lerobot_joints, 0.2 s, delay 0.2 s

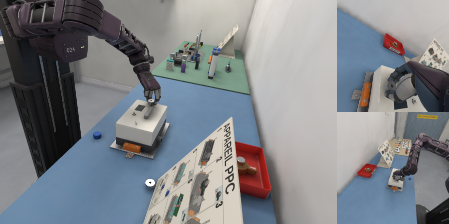R joints 105 11 -119 111 62 -80 127, 477 14 976, 0 0 -100, 94 -34 0, 18, tips 11 22 105, 20 52 105, 5 54 105, -9 36 47, -18 35 43. Torso joints 702. Base. Camera 806 -632 1358, -31 80 -50, 90 42 11
{"j1.pos": 105.4, "j2.pos": 10.6, "j3.pos": -119.4, "j4.pos": 110.9, "j5.pos": 62.2, "j6.pos": -79.7, "j7.pos": 126.5, "grip.pos": 22, "thumb_x.pos": 11.1, "thumb_y.pos": 22.5, "thumb_z.pos": 104.6, "index_x.pos": 19.9, "index_y.pos": 52.1, "index_z.pos": 105.0, "middle_x.pos": 5.3, "middle_y.pos": 54.3, "middle_z.pos": 105.2, "ring_x.pos": -8.5, "ring_y.pos": 36.2, "ring_z.pos": 46.6, "little_x.pos": -18.1, "little_y.pos": 34.8, "little_z.pos": 42.5, "t1.pos": 702.2, "forward.pos": 0.0, "left.pos": 0.0, "turn_left.pos": 0.0}

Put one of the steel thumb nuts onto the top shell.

{"j1.pos": 108.9, "j2.pos": 12.6, "j3.pos": -123.9, "j4.pos": 114.6, "j5.pos": 57.7, "j6.pos": -70.1, "j7.pos": 120.3, "grip.pos": 35, "thumb_x.pos": 11.3, "thumb_y.pos": 17.6, "thumb_z.pos": 104.2, "index_x.pos": 19.0, "index_y.pos": 56.9, "index_z.pos": 105.0, "middle_x.pos": 5.4, "middle_y.pos": 58.8, "middle_z.pos": 104.9, "ring_x.pos": -8.8, "ring_y.pos": 35.6, "ring_z.pos": 47.1, "little_x.pos": -17.8, "little_y.pos": 34.7, "little_z.pos": 42.5, "t1.pos": 702.7, "forward.pos": 0.2, "left.pos": -0.1, "turn_left.pos": 0.0}
